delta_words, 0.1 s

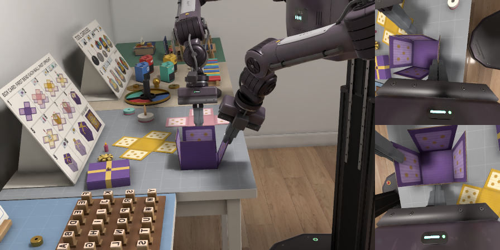R 3 496 1206, -1 94 -35, -100 0 5, 0. L 80 492 1122, -35 87 36, 92 39 -5, 0. Base. Camera 568, -2 37 93, 100 6 0

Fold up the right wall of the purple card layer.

R left 2 down 16 near 20 tipnear 9 L right 0 B500500500
